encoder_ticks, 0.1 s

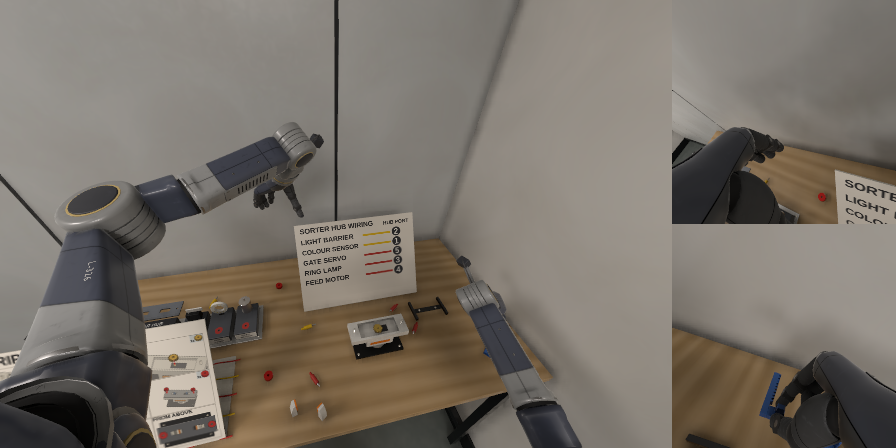R joints 27 38 -48 65 -11 -72 98, 639 -294 104, 36 12 -93, 33 -94 1, 0, tips 15 37 124, 16 57 125, 7 45 63, -10 43 56, -22 42 51. L joints 33 99 -84 67 60 -98 101, 631 288 386, 14 -8 -99, -36 -93 3, 96, tips 15 12 123, 21 -106 124, 4 -106 125, -13 -107 122, -28 -104 102. Torso joints 700. Base. Camera 113 23 756, 78 18 -60, 22 -98 0
2359,2482,1504,2787,1927,1234,3168,0,15,37,124,16,57,125,7,45,63,-10,43,56,-22,42,51,2423,3178,1089,2810,2726,932,3202,96,15,12,123,21,-106,124,4,-106,125,-13,-107,122,-28,-104,102,700,0,0,2048

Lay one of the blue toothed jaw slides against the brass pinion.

2354,2488,1506,2774,1930,1239,3169,0,17,47,121,17,47,121,6,45,63,-11,42,56,-22,42,51,2414,3176,1086,2798,2724,935,3198,96,15,12,123,21,-106,124,4,-106,125,-13,-107,122,-28,-104,102,700,-20,22,2016
